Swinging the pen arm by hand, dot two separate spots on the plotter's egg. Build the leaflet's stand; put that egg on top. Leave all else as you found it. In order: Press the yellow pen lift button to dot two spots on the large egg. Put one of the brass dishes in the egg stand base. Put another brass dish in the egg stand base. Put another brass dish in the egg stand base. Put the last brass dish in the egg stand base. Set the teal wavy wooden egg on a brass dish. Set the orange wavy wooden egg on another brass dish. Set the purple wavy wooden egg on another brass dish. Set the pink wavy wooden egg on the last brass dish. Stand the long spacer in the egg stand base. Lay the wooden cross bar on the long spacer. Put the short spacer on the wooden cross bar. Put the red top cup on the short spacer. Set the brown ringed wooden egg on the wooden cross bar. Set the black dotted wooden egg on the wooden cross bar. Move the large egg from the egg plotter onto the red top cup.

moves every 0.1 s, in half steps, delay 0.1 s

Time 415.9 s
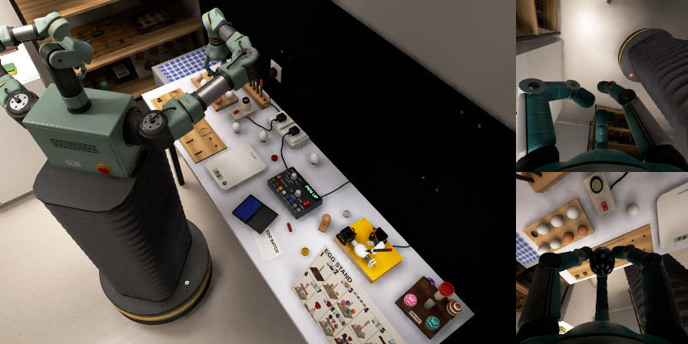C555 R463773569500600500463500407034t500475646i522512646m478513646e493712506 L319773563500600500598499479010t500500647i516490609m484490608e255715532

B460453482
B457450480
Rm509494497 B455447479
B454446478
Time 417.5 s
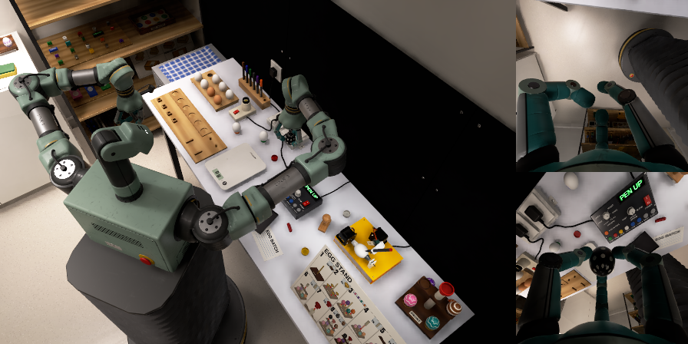C555 R530773482499600500448500415034t500475646i522513646m478513646e549712414 L388773501500600500593500462010t500500647i516490609m483490608e320716480

B488478492
B483469489
B478460486
B474453484
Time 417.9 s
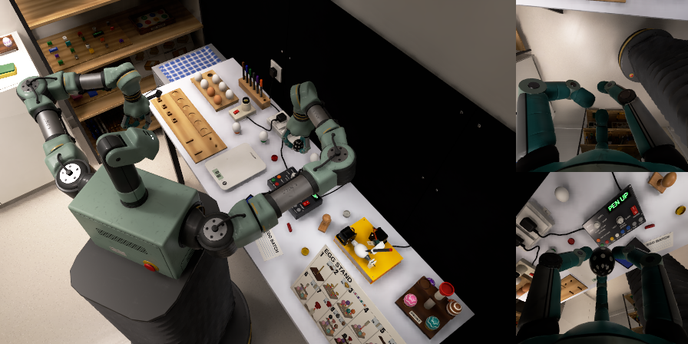C555 R540773471500600500446500416034t500475646i522513646m478513646e556712403 L397773493501600500592499460010t500500647i516490609m484490608e328715475

B471447482
B470443480
B468440479
B466439478
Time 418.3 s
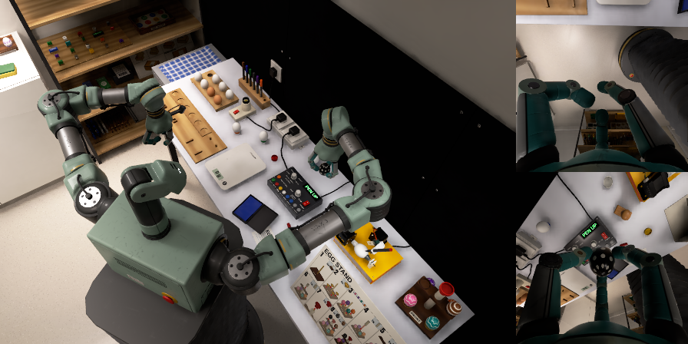C555 R561773444500600500441500419034t500475646i522513646m478513646e573712377 L420773474500600500589500455010t500500647i516490609m484490608e349715460

B465438478
B466439478
B468441479
Rm510495496 B470445480
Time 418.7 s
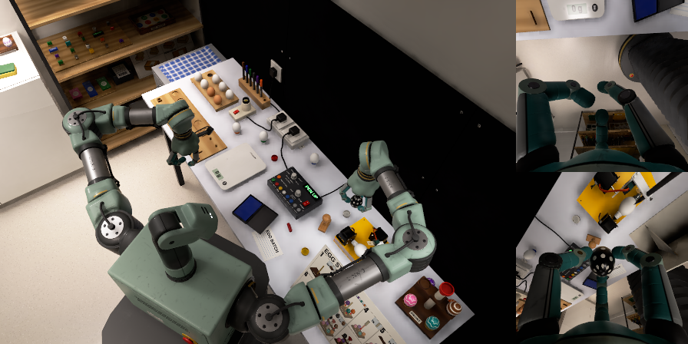C555 R584773411500600501436500423034t500475646i522513646m478513646e591712345 L445773450500600500586500450010t500500647i516490609m484490608e372715442

B473450483
B477457485
B481465488
B485473490
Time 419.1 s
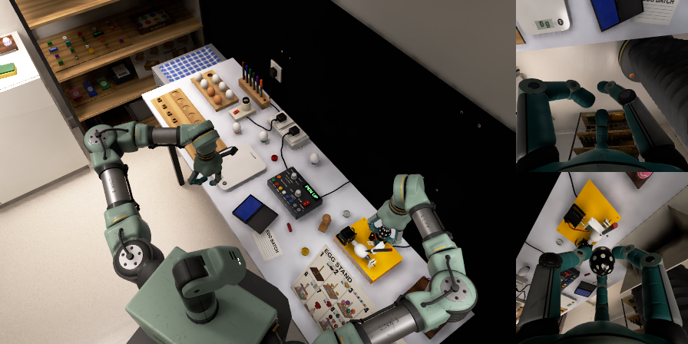C555 R600773385499600501433500426034t500475646i522513646m478513646e604712317 L464773431500600500584500445010t500500647i516490609m484490608e391715425

B490481493
B495491497
hold
hold
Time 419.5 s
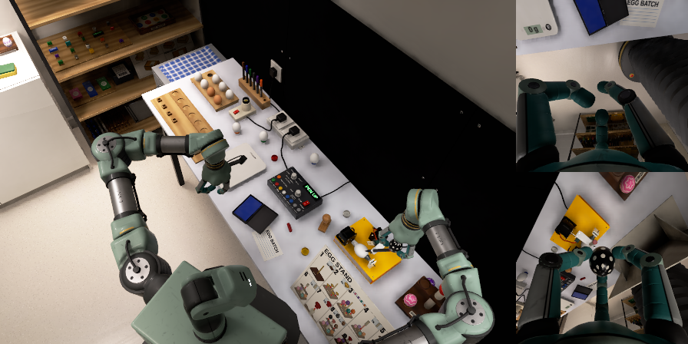C555 R605773376499600501431500427034t500475646i522513646m478513646e609712306 L469773424500600500583500444010t500500647i516490609m484490608e398716418

hold
hold
hold
hold
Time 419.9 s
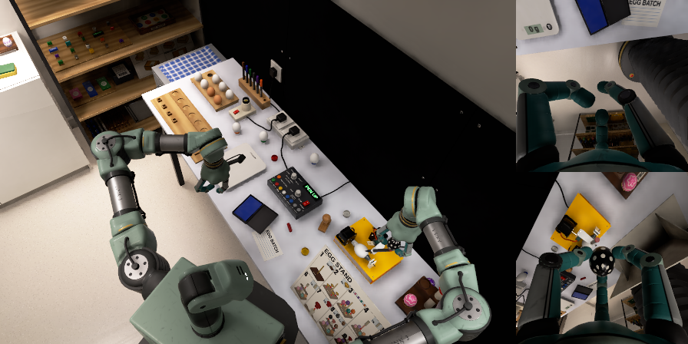C555 R604773378500600500432500427034t500475646i522513646m478513646e609712306 L469773426500600500583499444010t500500647i516490609m484490608e398715418

hold
hold
hold
hold
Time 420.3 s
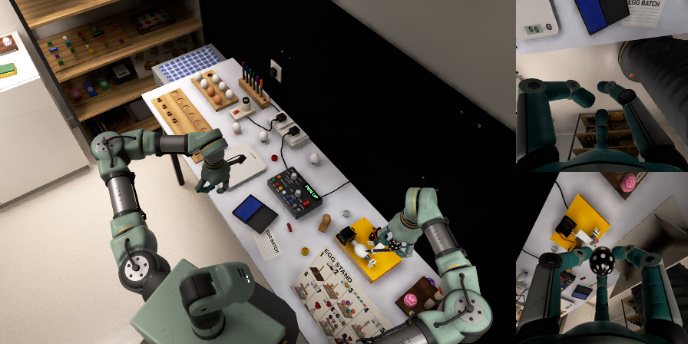C555 R605773377500600500431500427034t500475646i522513646m478513646e609712306 L469773425500600500583500444010t500500647i516490609m484490608e398715418

hold
hold
R514508489500508500500
R529522480500518500500
R555544466500532500500
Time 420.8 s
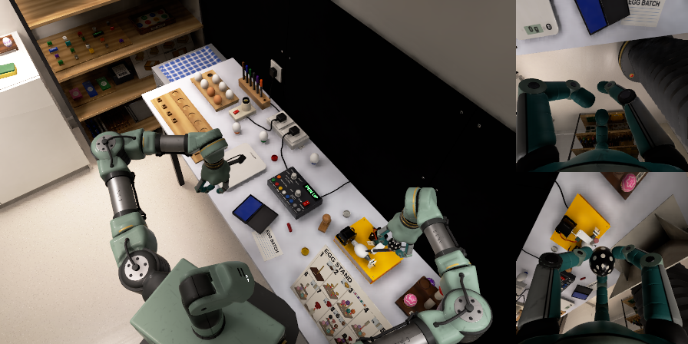C555 R605773377500600500431500428034t500475646i522513646m478513646e609712306 L469773425500600500583500444010t500500647i516490609m484490608e398715418

R578564454500544500500
R602582441500558500500
R618594433500566500500
R619594431500568500500
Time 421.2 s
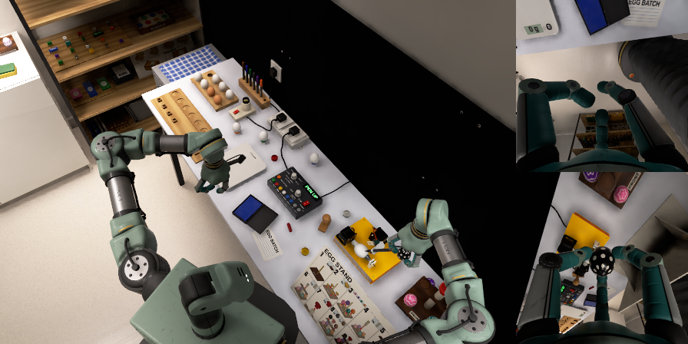C555 R615782372499600500418500443034t500475646i522513646m478513646e612718301 L469773425500600500583500444010t500500647i516490609m484490608e398715418

R608588437501562498500
R581574451501548498500
R553560465501532498500
R528538482
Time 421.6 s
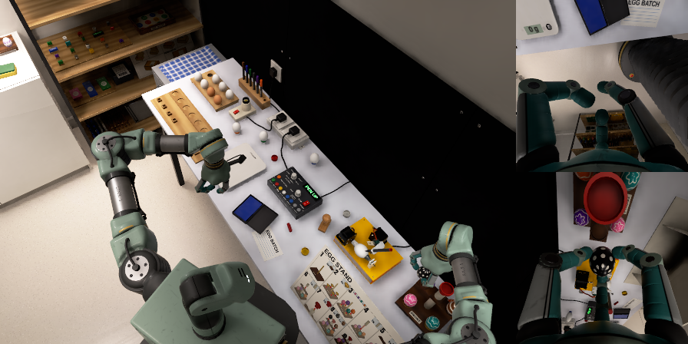C555 R632796362499600500404499473034t500475646i522513646m478513646e614727294 L469773425500600500583500444010t500500647i516490609m484490608e398715418

R511520490
hold
hold
hold
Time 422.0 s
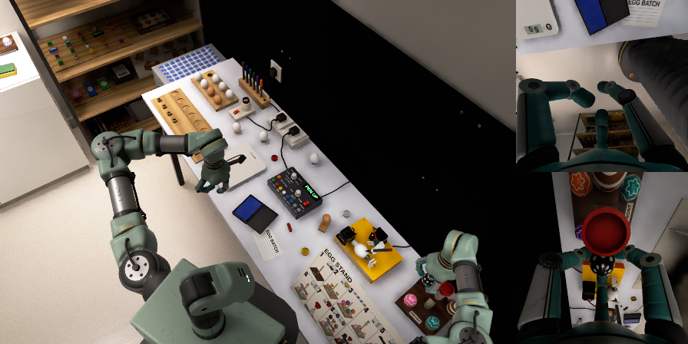C555 R636801360500600501402500480034t500476646i522513646m478513646e614730294 L469773425500600500583500444010t500500647i516490609m484490608e398715418

hold
hold
hold
R496496500
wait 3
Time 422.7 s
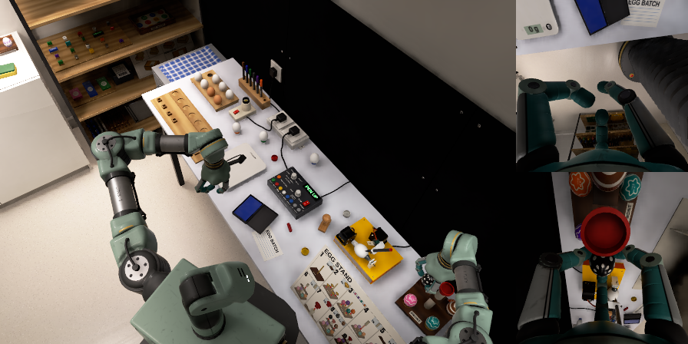C555 R636801360500600501402500480034t500476646i522513646m478513646e614730294 L469773425500600500583500444010t500500647i516490609m484490608e398715418

hold
R498502499
R500508500498500499500
R500514500
R500516500
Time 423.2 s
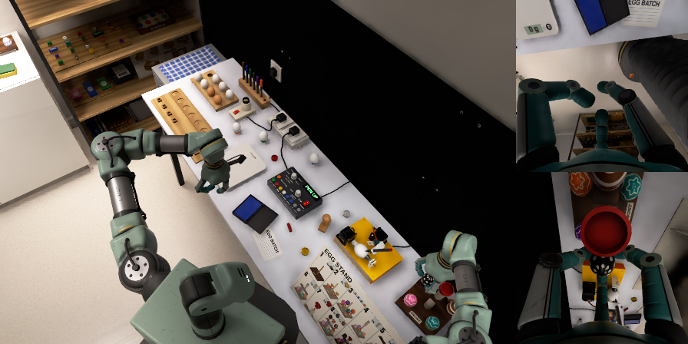C555 R636802360500600500402500480034t500476646i522513646m478513646e614730294 L469773425500600500583500444010t500500647i516490609m484490608e398715418

R498516499
R499516497
hold
R499506497
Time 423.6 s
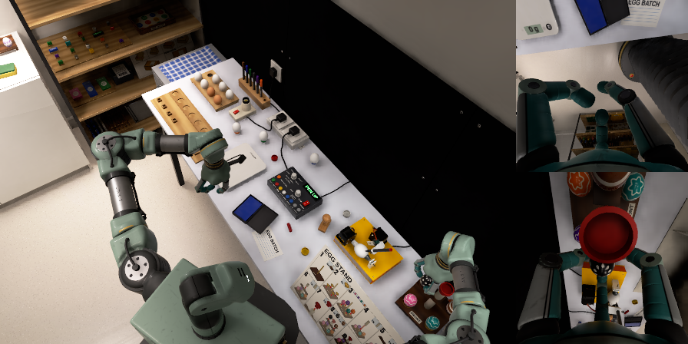C555 R636805361500600500402500480034t500476646i522513646m478513646e613731295 L469773425500600500583500444010t500500647i516490609m484490608e398715418

hold
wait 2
Rt500505498i492496497m508496497
Rt500502499i497499499m503499499
R496496498t500499500i501500500m499500500
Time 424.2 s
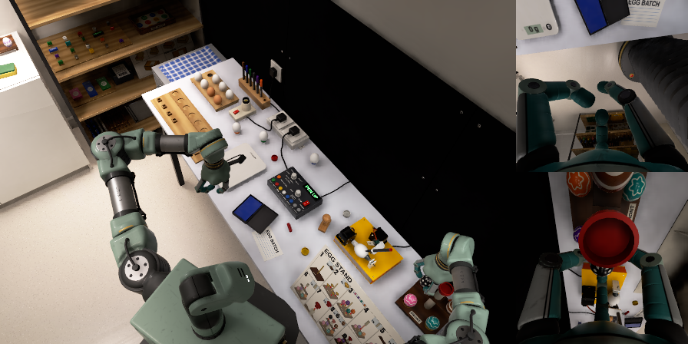C555 R636806361500600500402500480035t500475646i522513646m478513646e613732295 L469773425500600500583500444010t500500647i516490609m484490608e398715418

Rt500498500i502501500m498501500
Rt500497500i503502500m497502500
Rt500496500i503502500m496502500
Rt500495500i504503500m496502500
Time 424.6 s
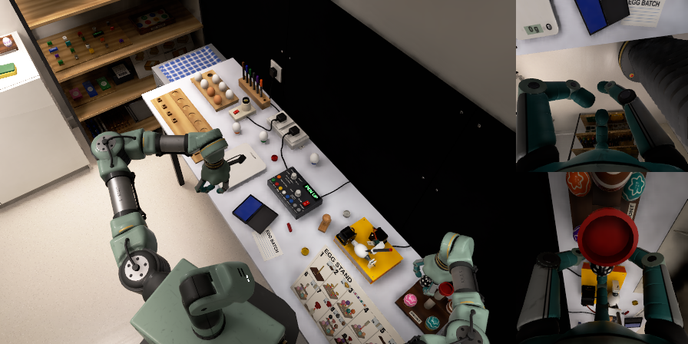C555 R636806361500600500402500480040t500472646i524514646m475514646e613732295 L469773425500600500583500444010t500500647i516490609m484490608e398715418

Rt500496500
Rm498501500
hold
Rt500499500i501500500
R499496497
R499492497
R499468497
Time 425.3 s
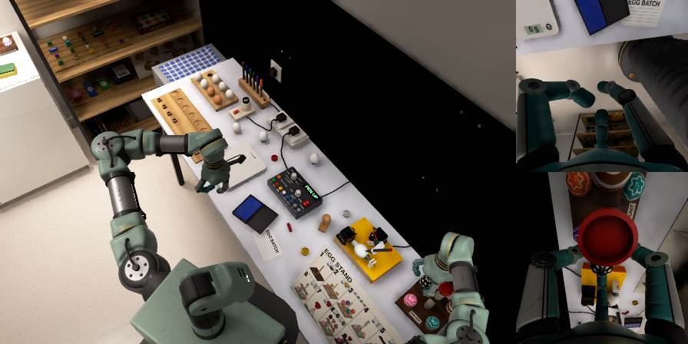C555 R636806361500600500402500480050t500467646i528516646m471516646e613732295 L469773425500600500583500444010t500500647i516490609m484490608e398715418

R496440498
R483408503499498497500
R461390509497496492500
R419390518491490485500
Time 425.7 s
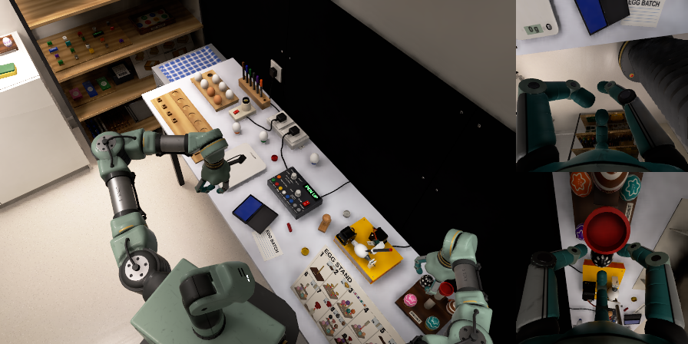C555 R636799361500600500402500480050t500467646i528516646m471516646e614728294 L469773425500600500583500444010t500500647i516490609m484490608e398715418

R379406524488484477500
R344440524485480471500
R325474521482478468500
R319508516480478467500
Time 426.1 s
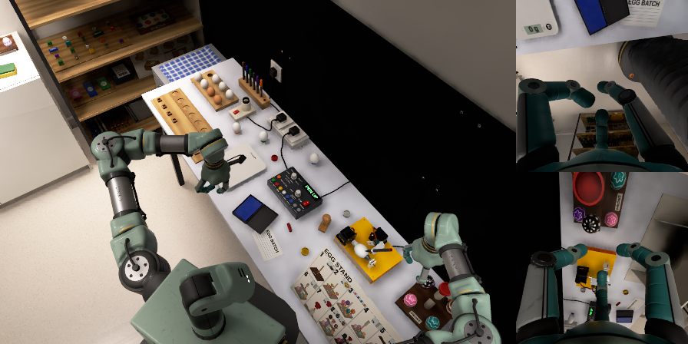C555 R621784364511599495404509473050t500467646i528516646m471516646e613719296 L469773425500600500583500444010t500500647i516490609m484490608e398715418

R320532519479478469500
R335556539481478469500
R357574567480478471500
R397588600481482474500
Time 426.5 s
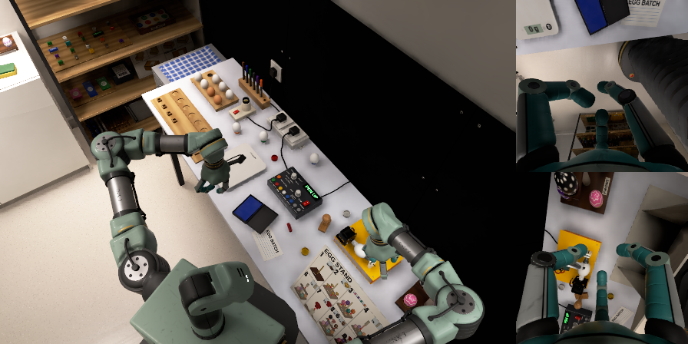C555 R594787367529595487411522461050t500467646i528516646m471516646e607716312 L469773425500600500583500444010t500500647i516490609m484490608e398715418

R435594624484484477500
R466596627487488481500
R484590616491488485500
R495580583495492491500
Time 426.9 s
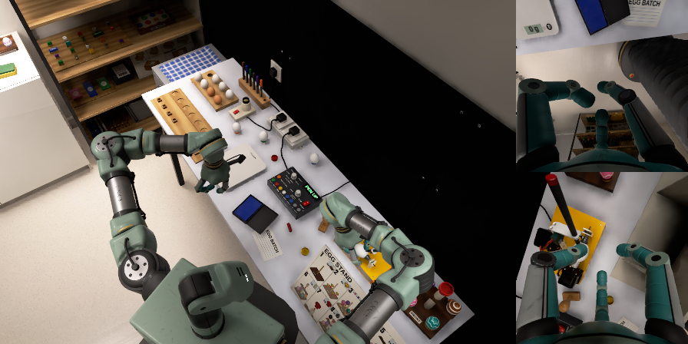C555 R582801384542589481418529451050t500467646i528516646m471516646e590724338 L469773426500600500583500444010t500500647i516490609m484490608e398715418

R499566550498494495500
R501544522
hold
hold
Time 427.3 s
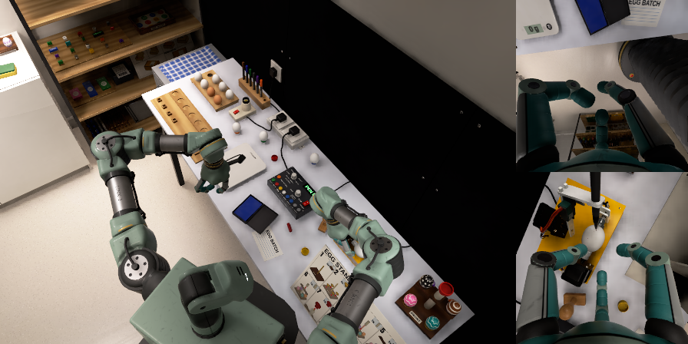C555 R581813395547586480421531447050t500467646i528516646m471516646e580733347 L469773425500600500583500444010t500500647i516490609m484490608e398715418

hold
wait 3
R502498496
R504498495
hold
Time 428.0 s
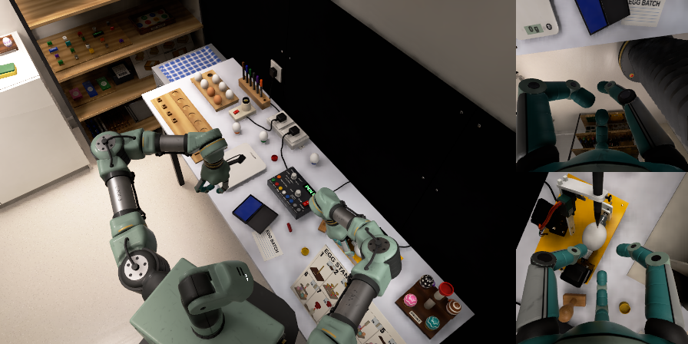C555 R581814396547586481421531447050t500467646i528516646m471516646e579734348 L469773425500600500583500444010t500500647i516490609m484490608e398715418

hold
hold
hold
Rt500491502i498499501m503499501
hold
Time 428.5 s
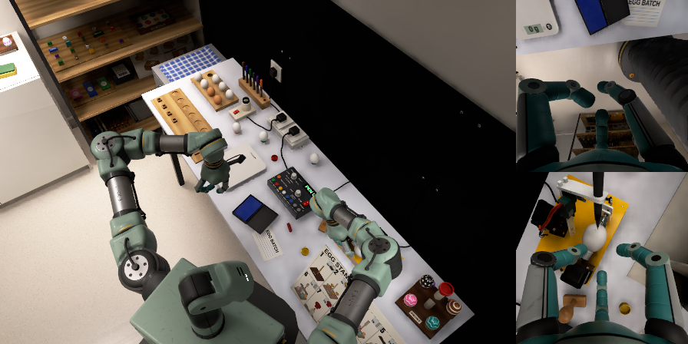C555 R581814395547586481421531447050t500467646i528516646m471516646e579734347 L469773425500600500583500444010t500500647i516490609m484490608e398715418

Rt500491501i497499501
Rt500492500i496498500m502498501
Rt500493500i496498500m503498501
Rt500493499i496497499m503498500
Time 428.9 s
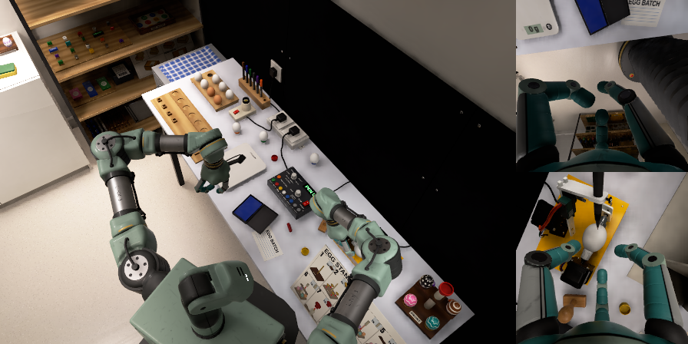C555 R581814395547586481421531447053t500455648i525515647m474515648e579734347 L469773425500600500583500444010t500500647i516490609m484490608e398715418

Rt500493499m504498499
Rt500494499m504497499
Rt500494499m504498499
Rt500496500m504498500
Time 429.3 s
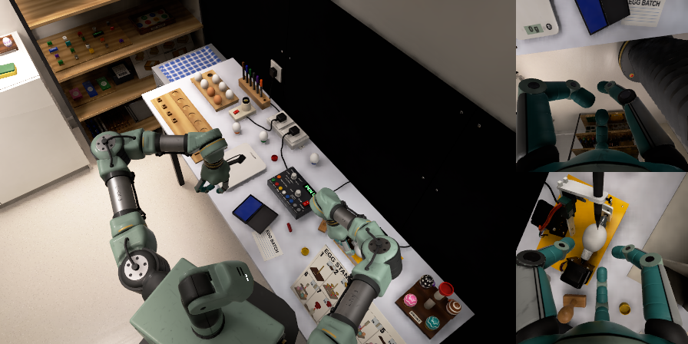C555 R581814395547586481421531447053t500447647i522512646m479512647e579734347 L469773425500600500583500444010t500500647i516490609m484490608e398715418

Rm504498500
hold
hold
R508510493
R514522489
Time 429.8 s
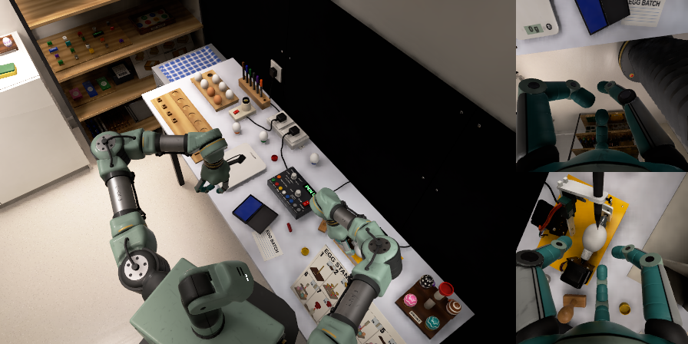C555 R581814395547586481421531447052t500444647i522512646m483510647e579734347 L469773425500600500583500444010t500500647i516490609m484490608e398715418

R522534486
R524540487
R524540487
R521536488
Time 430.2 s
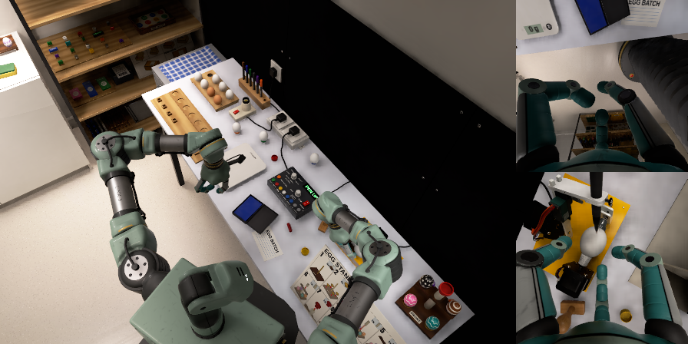C555 R584818394547586481421531447052t500444647i522512646m483510647e580737346 L469773425500600500583500444010t500500647i516490609m484490608e398715418

R516526490
hold
hold
hold
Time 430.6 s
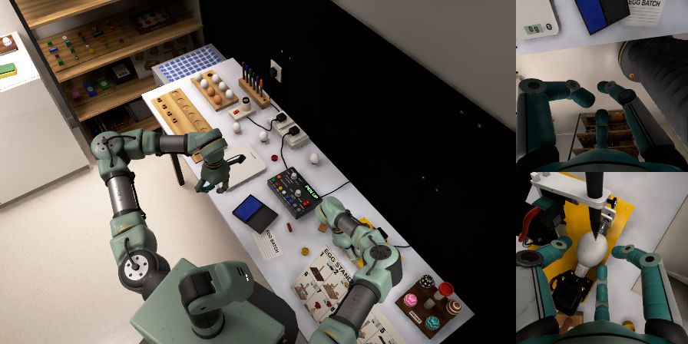C555 R587823393547586481421531447052t500444647i522512646m483510647e581740345 L469773425500600500583500444010t500500647i516490609m484490608e398715418

hold
Rt500511500i497498501m503498501
Rt500513500
Rt500512500i497498501m504498500
Rt500510499i497498500m506497498
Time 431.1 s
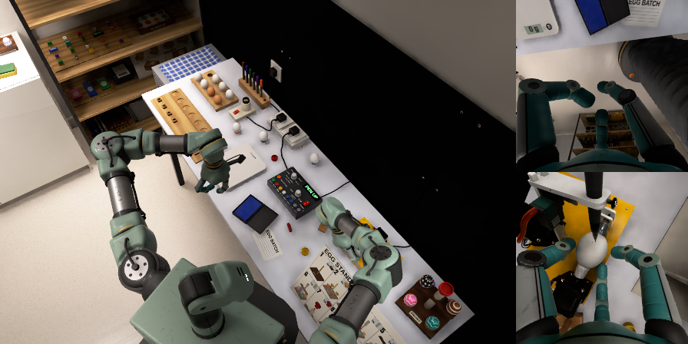C555 R587824393547586481421531447044t500451647i520511647m485509648e581740345 L469773425500600500583500444010t500500647i516490609m484490608e398715418

Rt500513499i497498501m506497498
Rt500513498i496498501m506497498
Rt500514497m505496498
Rt500514497i496498500
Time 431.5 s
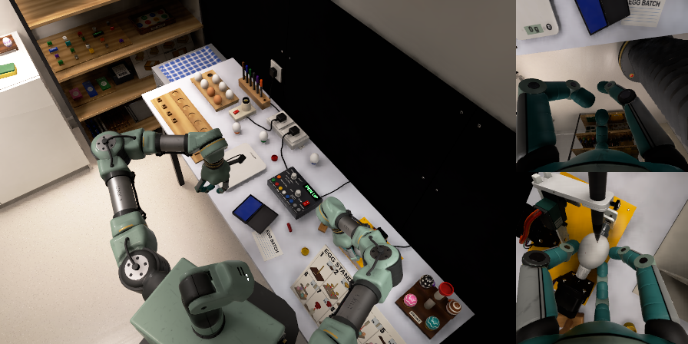C555 R587823393547586481421531447036t500455647i517510648m489507647e581740345 L469773426500600500583500444010t500500647i516490609m484490608e398715418

Ri497498500
Rt500514497
Ri497497500
Ri497496500
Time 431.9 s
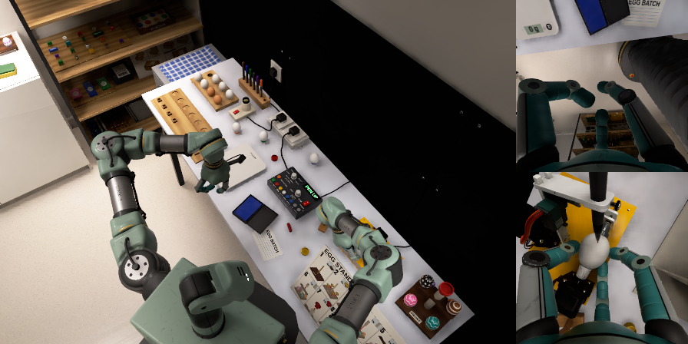C555 R587823393547586481421532447035t500456647i516510650m489507647e581740345 L469773425500600500583500444010t500500647i516490609m484490608e398715418

hold
hold
R495500491
R496500489
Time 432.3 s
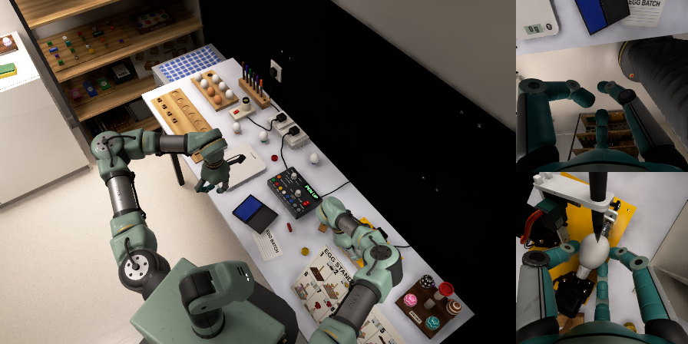C555 R587823393547586481421532447034t500456647i516510651m489507647e581740345 L469773425500600500583500444010t500500647i516490609m484490608e398715418

R493500486
R490498484
R483494479498502505500
R478490477494502508500
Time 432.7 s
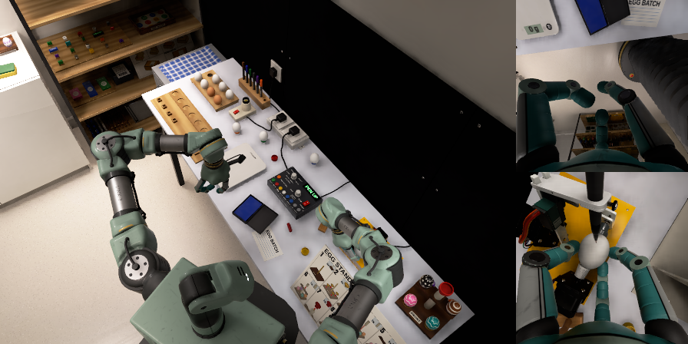C555 R587823393547586481422531446034t500456647i516510651m490508647e582740345 L469773426500600500583500444010t500500647i516490609m484490608e398715418

R474478475491502516500
R476462476486502520500t500511498
R480434480486502520500t500508499m505493497
R485408484489500519500t500505499i497492498
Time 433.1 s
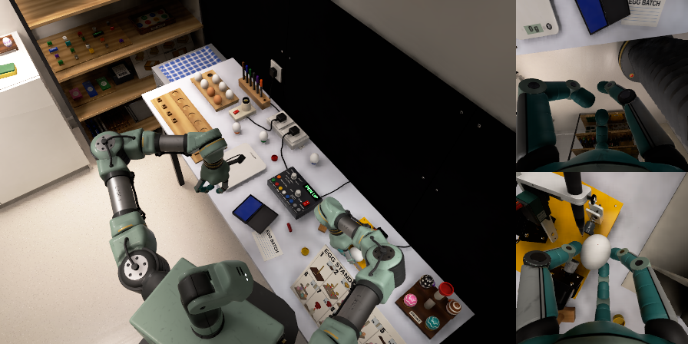C555 R583821389542588477420524446035t500459646i516513651m489510648e583738344 L468773425500600500583499444010t500500647i516490609m484490608e398715418

R487380490492500514500i497493498
R493358490497500507500t500505499
R501346483504502506500i496495498
R513344466515502507500
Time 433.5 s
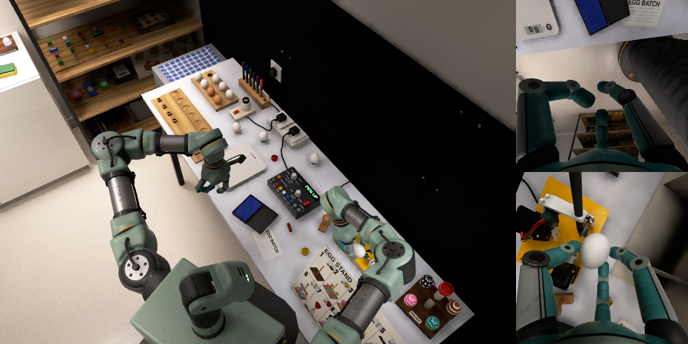C555 R581806388534590473418515445035t500457647i517511651m490508648e586727343 L469773425500600500583500444010t500500647i516490609m484490608e398715418

R529356436529506513500
R546372409545508518500
R559394386559510525500
R569410373568510529500
